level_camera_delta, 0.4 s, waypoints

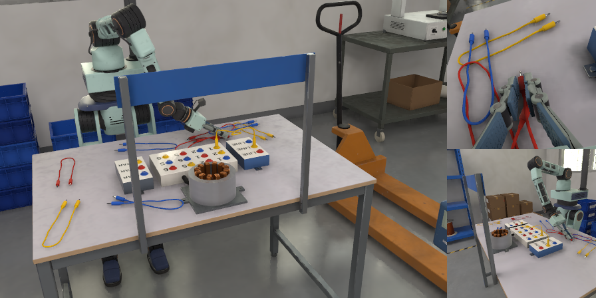R -24 722 1758, 75 57 33, 40 0 -92, 11. Base. Camera 1546, -1 41 91, 100 3 0

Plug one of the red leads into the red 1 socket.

R499361496498498504489 B500500500
